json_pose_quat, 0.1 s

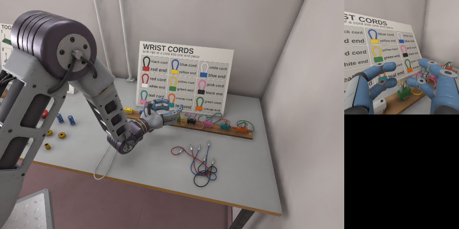R 920 276 102, 95 31 1, 31 -95 4, 46, tips 18 -17 131, 18 45 146, -18 17 131, -18 -18 130. Camera 601 -259 622, 38 63 -67, 87 -49 3
{"arm": {"position": [0.920, 0.276, 0.102], "rotation": [0.095, -0.692, -0.124, -0.705], "gripper": 0.046, "thumb": [0.018, -0.017, 0.131], "index": [0.018, 0.045, 0.146], "middle": [-0.018, 0.017, 0.131], "ring": [-0.018, -0.018, 0.130]}}

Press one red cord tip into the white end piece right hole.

{"arm": {"position": [0.926, 0.272, 0.119], "rotation": [0.019, -0.693, -0.206, -0.691], "gripper": 0.044, "thumb": [0.018, -0.018, 0.131], "index": [0.018, 0.042, 0.145], "middle": [-0.018, 0.018, 0.131], "ring": [-0.018, -0.017, 0.131]}}
